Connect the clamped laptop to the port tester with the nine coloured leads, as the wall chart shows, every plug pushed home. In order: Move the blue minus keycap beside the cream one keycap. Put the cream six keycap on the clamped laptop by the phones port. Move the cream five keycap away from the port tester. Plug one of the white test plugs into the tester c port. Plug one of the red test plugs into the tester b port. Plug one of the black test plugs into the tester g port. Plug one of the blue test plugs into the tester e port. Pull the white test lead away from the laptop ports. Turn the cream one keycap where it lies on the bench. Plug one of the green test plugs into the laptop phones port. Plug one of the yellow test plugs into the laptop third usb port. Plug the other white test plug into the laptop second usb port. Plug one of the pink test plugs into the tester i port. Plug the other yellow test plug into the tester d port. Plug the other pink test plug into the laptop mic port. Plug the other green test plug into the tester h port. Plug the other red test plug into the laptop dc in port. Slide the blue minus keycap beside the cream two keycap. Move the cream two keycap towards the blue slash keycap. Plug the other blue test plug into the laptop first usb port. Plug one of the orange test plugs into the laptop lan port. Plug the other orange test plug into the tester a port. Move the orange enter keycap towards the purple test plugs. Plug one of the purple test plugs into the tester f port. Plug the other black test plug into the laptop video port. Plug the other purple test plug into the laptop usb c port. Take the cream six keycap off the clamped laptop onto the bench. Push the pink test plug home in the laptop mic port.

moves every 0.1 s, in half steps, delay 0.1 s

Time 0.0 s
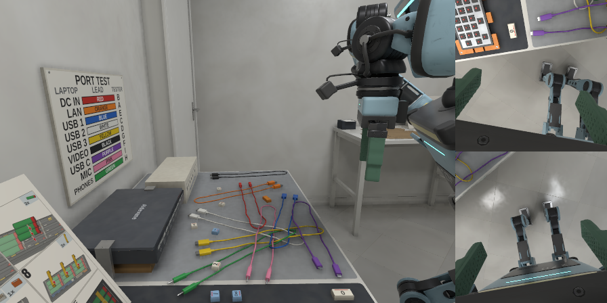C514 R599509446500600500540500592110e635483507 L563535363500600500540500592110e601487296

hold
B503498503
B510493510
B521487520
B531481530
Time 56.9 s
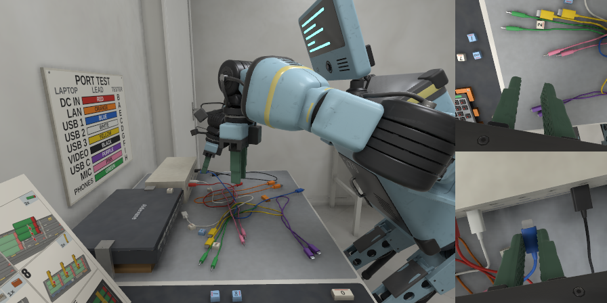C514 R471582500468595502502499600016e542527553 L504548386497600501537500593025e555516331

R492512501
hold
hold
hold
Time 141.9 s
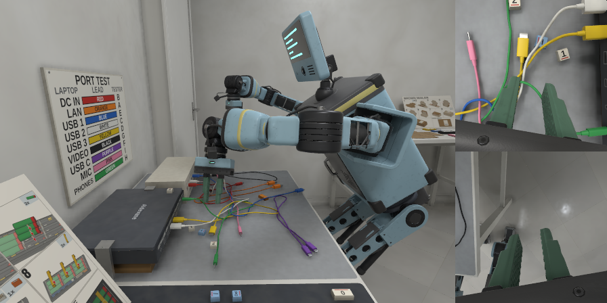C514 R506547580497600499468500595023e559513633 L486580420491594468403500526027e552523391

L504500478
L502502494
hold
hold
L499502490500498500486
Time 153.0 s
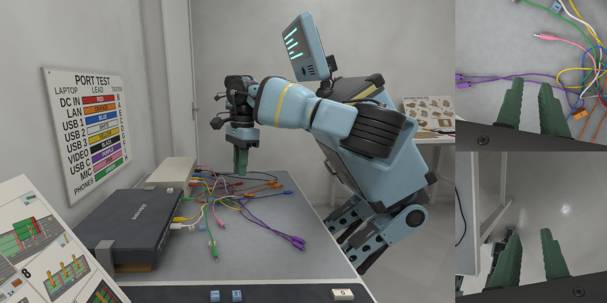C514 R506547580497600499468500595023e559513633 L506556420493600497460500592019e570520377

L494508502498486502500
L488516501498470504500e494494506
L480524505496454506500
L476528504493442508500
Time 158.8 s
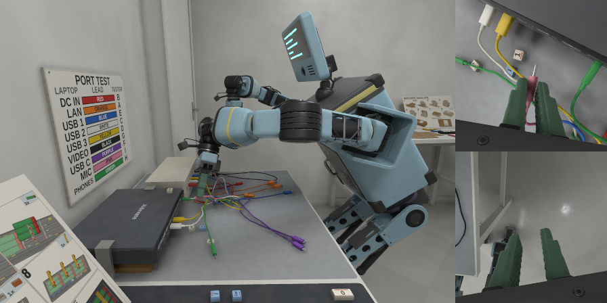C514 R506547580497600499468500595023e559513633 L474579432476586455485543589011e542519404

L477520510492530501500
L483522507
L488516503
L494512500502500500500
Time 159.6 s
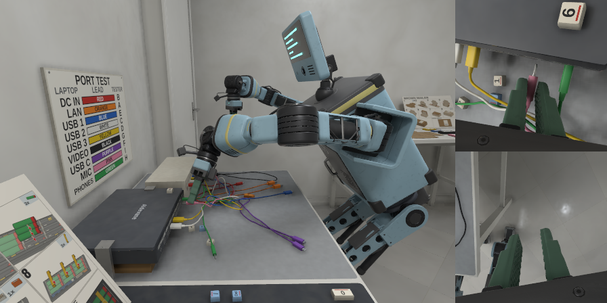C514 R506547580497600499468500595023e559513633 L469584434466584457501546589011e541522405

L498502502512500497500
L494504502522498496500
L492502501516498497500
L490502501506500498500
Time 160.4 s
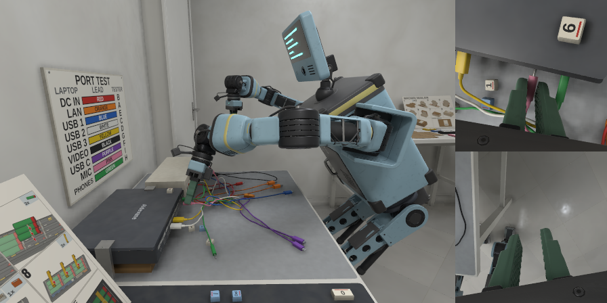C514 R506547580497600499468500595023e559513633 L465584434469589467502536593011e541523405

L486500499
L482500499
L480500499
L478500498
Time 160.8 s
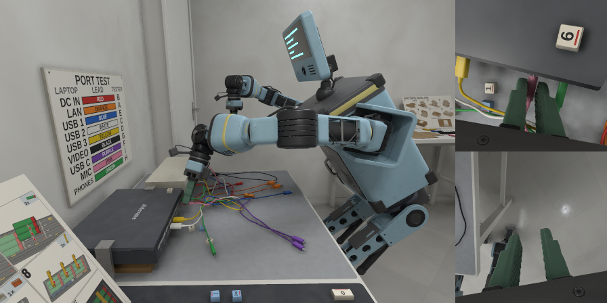C514 R506547580497600499468500595023e559513633 L464584434470589466502536593011e540524406

L484500499
hold
hold
L490500499
L496500500500502504510
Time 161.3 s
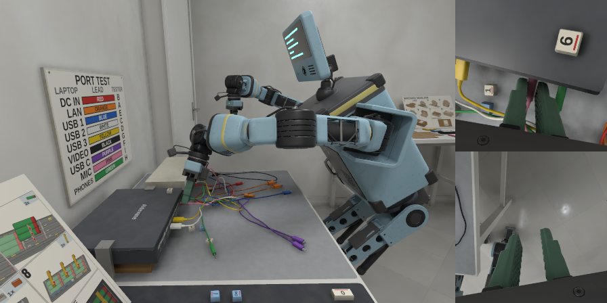C514 R506547580497600499468500595023e559513633 L464585434471589466502536593011e540524407

L496500500500502504505
hold
hold
L502498500
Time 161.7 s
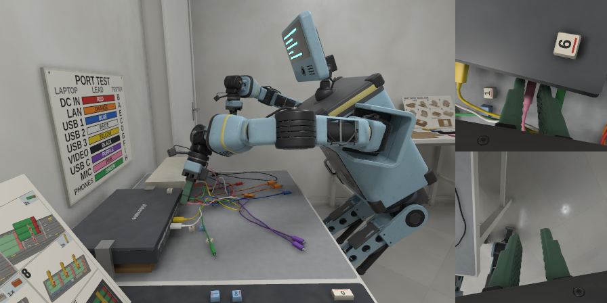C514 R506547580497600499468500595023e559513633 L463585434469589466502536593016e540524406

L500490504e502488502
L500482506
L500486504
hold
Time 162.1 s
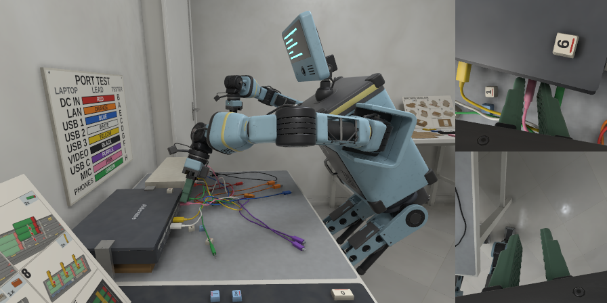C514 R506547580497600499468500595023e559513633 L463582435469589466502536593016e540522406

L500500500
hold
L500498500
L500484500
L502470498500498500500
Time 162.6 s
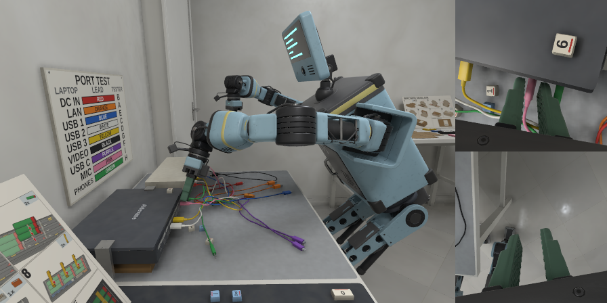C514 R506547580497600499468500595023e559513633 L463581435469589466502536593016e540521407

L513472491502490500500
L523484482504480500500
L530494466508460503500
L531500452512444505503e513500479
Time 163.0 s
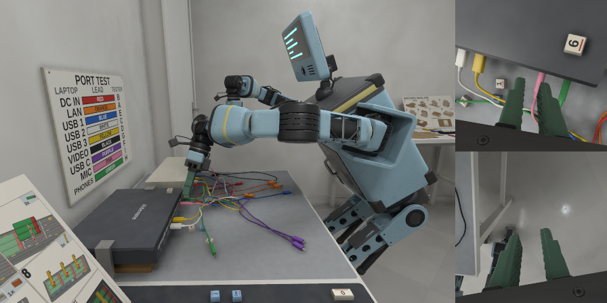C514 R506547580497600499468500595023e559513633 L467576432472589465491534594016e542520403

L528502448512438505500e513500481
L526502446512436507500e513500481
L526504446511436509500
L526506446509436509500
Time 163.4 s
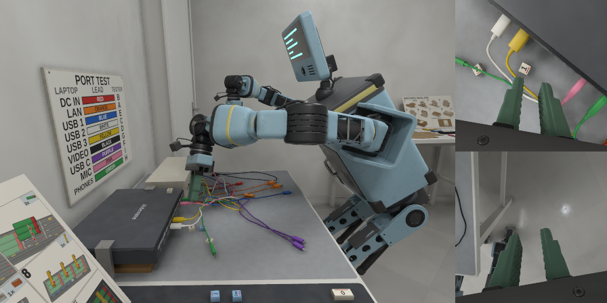C514 R506547580497600499468500595023e559513633 L473577421485592463446524581019e546520398

L526504446509436511500
L524504447507436511500
L524504446505436512500
L524504446503436512500e522500477
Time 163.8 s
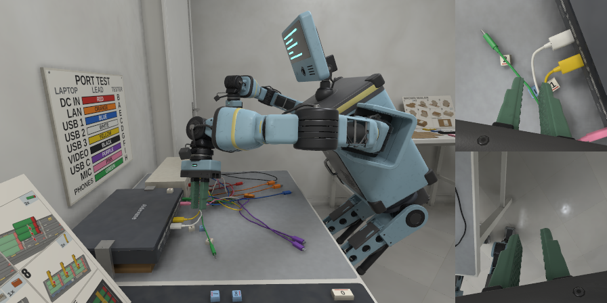C514 R506547580497600499468500595023e559513633 L479578409496593465413514546019e550523393

L524504447501436512500
L524504447501438514500
L521506451499442512500
L519504457497450510500
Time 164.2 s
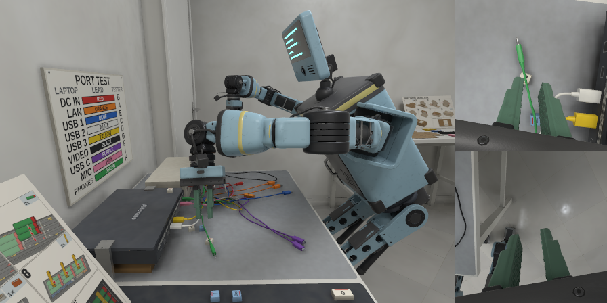C514 R506547580497600499468500595023e559513633 L484579397504594466400504500019e554524388

L514502467497468508500
L510500477500486504500
L505500486
hold
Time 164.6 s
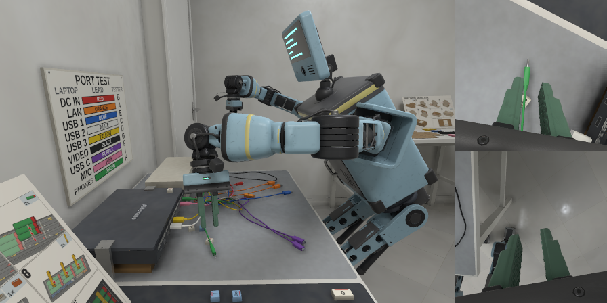C514 R506547580497600499468500595023e559513633 L487579390507594466402500479019e556525386

hold
hold
L502512500508496501500
L504526500516490503500
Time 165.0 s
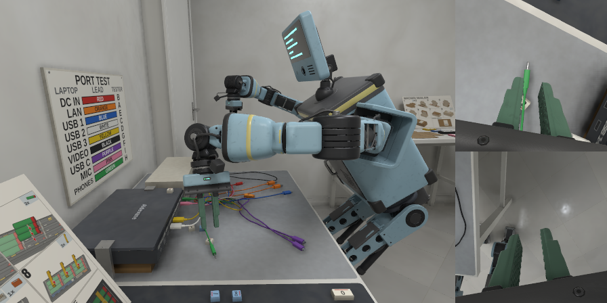C514 R506547580497600499468500595023e559513633 L487580390507595469402500478019e557525386

L504538498520486505500e515514487
L502546498520486505500e513514487
L502548496512492503500
L502546494
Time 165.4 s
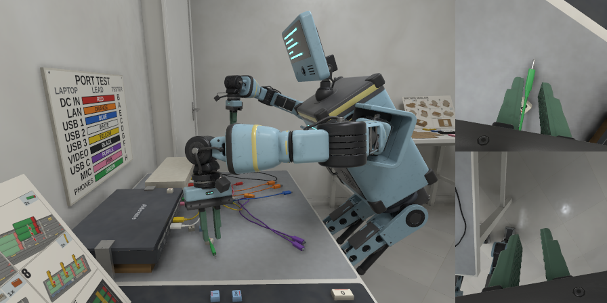C514 R506547580497600499468500595023e559513633 L488590390506598481405500470019e559529383

L502532496
L502518498
L500508498
hold
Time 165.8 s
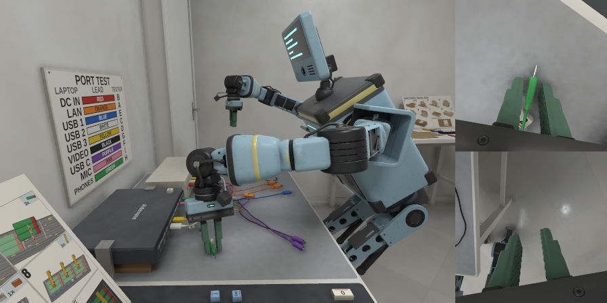C514 R506547580497600499468500595023e559513633 L488595389506598481405500469019e559531383

hold
L500500500502500500481
hold
hold
hold
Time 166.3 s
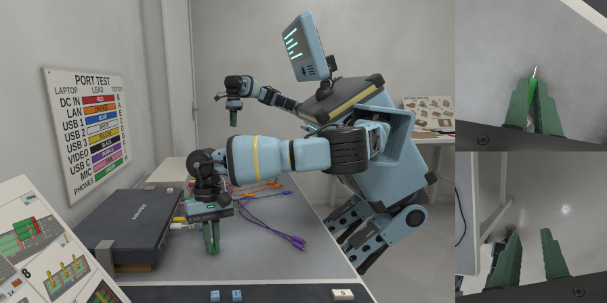C514 R506547580497600499468500595023e559513633 L488595389506598482405501470008e559531383

hold
hold
L500476500
L500450504
L499428520
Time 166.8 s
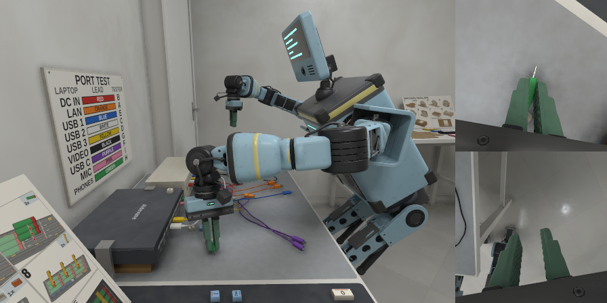C514 R506547580497600499468500595023e559513633 L488589389506598482405500470008e559529383

L497422542498504500500e493466512
L493446572496522500500e483470519
L490480594496540500500e478480523
L487496605496550500500
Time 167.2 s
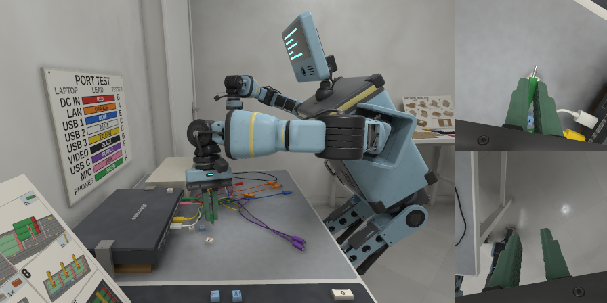C514 R506547580497600499468500595023e559513633 L486578404503598479401500486008e556524386

L487500605496552500500
L489502605498550500500
L489502607498550500500
L489502607496552500500e465490544
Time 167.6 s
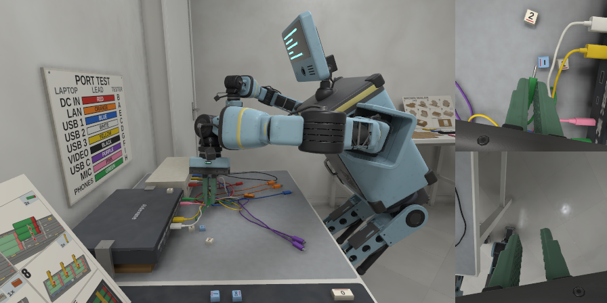C514 R506547580497600499468500595023e559513633 L484578427494597477403500525008e549523394

L486500609498552502500e465488548
L486498609498550502500e467490550
L489500607498550502500e466496552
L489500607498550504500e468496554
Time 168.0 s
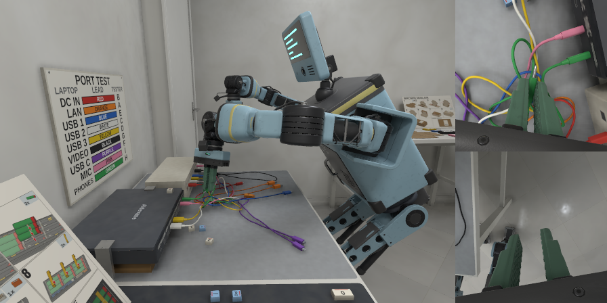C514 R506547580497600499468500595023e559513633 L481578451484596479420500560008e541521406

L486502609498550504500e470500556
L486502609498552504500e470500562
L488500611500552502500e474498562
L490500612500550502500e475500566
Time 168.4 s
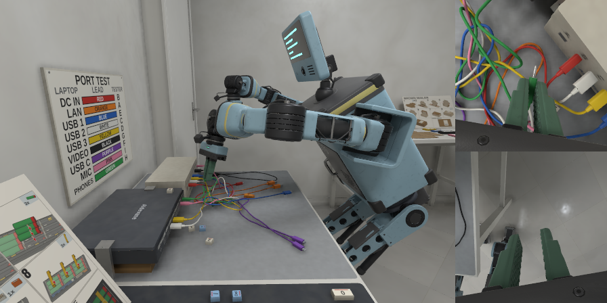C514 R506547580497600499468500595023e559513633 L478578476474596486450499586008e534520419

L488502611500550504500e480506563
L488500611502552504500e481504567
L490498614502550504500
L492498614502540504500
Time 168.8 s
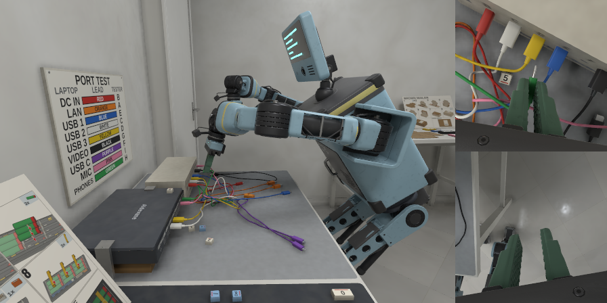C514 R506548579497600499468500595023e559513633 L476579499469595496487500599008e530521435

L492500614504530502500
L487512597502516502500
L481522575e499516576
L481526543e500514552
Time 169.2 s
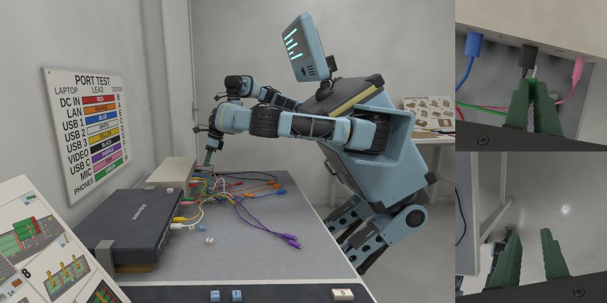C514 R506547580497600499468500595023e559513633 L473581521467595502501499600008e528525453

L483524517
L490518503
hold
hold
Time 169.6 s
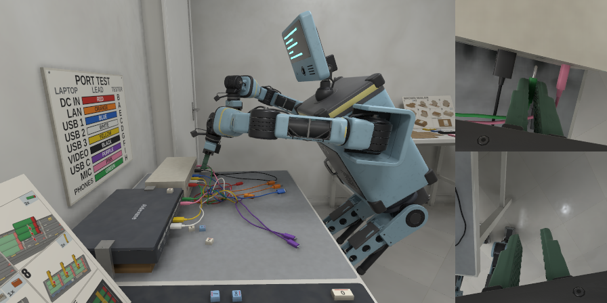C514 R506547580497600499468500595023e559513633 L470585523467594502501498600008e528527456

hold
hold
L498500500
L496500500
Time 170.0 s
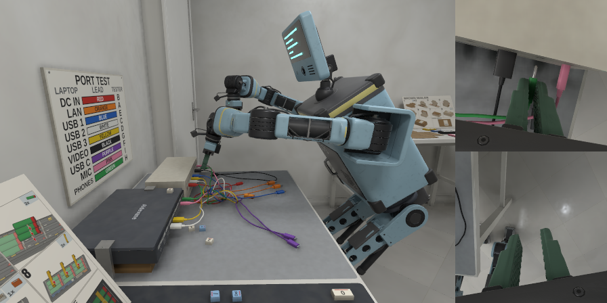C514 R506547580497600499468500595023e559513633 L470585523467594502501498600008e528527456

L494500500
L494502500498498498500
L494502500
L492500501
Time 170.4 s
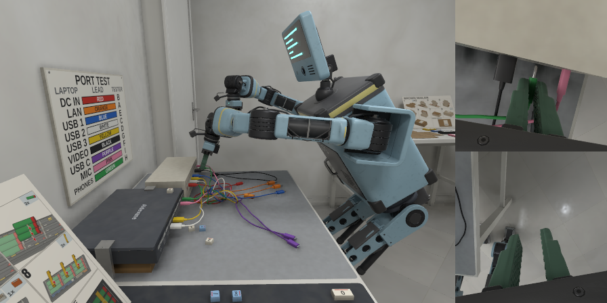C514 R506547580497600499468500595023e559513633 L469585523468595501500499600008e528528458

L490500501
L488500501
L486500499
L486500499500500502500
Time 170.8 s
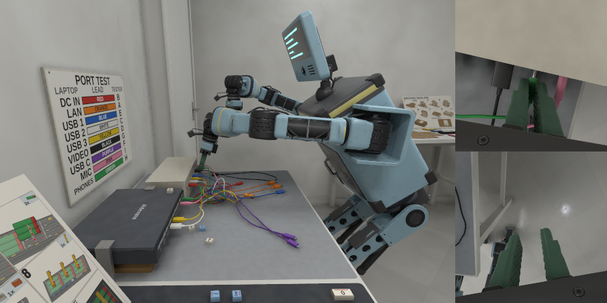C514 R506547580497600499468500595023e559513633 L467585523468595501500499600008e529529460

L484502499
L484500499
L480500499
L476502498
